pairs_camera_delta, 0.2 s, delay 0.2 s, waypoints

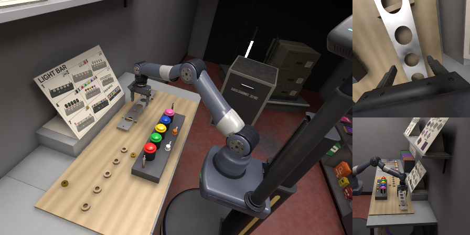R -223 -96 1211, -17 76 63, -95 -31 12, 84. Base. Camera 795, 17 -76 -63

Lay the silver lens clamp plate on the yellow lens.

position x=-2 y=+5 z=+4 | base forward=+0 left=+0 turn_left=+0.0
